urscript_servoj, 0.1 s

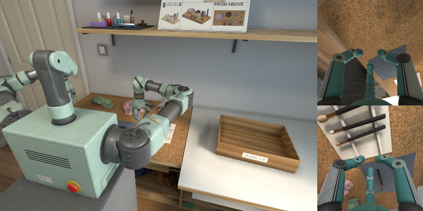R joints 94 20 -90 94 -122 110 84, 505 -55 85, 0 1 -100, -69 72 0, 29, tips 0 -23 146, 19 11 147, -19 11 147. L joints 100 66 -81 109 -129 134 -4, 429 369 171, 1 0 -100, 100 -1 1, 40, tips 0 28 147, 24 -14 146, -24 -14 146. Torso joints 268. Base. Camera -337 -390 666, 85 22 -47, 26 -97 1
servoj([1.6388, 0.3568, -1.5717, 1.6398, -2.1325, 1.9249, 1.4713]) # right
rq_move(203) # right
set_thumb([0.000, -0.023, 0.146]) # right
set_index([0.019, 0.011, 0.147]) # right
set_middle([-0.019, 0.011, 0.147]) # right
servoj([1.7482, 1.1436, -1.4105, 1.9042, -2.2589, 2.3315, -0.0771]) # left
rq_move(184) # left
set_thumb([0.000, 0.028, 0.147]) # left
set_index([0.024, -0.014, 0.146]) # left
set_middle([-0.024, -0.014, 0.146]) # left
set_torso([0.268])
set_base([0.000, 0.000, 0.0000])

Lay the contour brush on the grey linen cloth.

servoj([1.6293, 0.4321, -1.5623, 1.6713, -2.1465, 1.9435, 1.5798]) # right
rq_move(202) # right
set_index([0.020, 0.012, 0.147]) # right
set_middle([-0.020, 0.012, 0.147]) # right
set_index([0.025, -0.014, 0.147]) # left
set_middle([-0.024, -0.014, 0.147]) # left
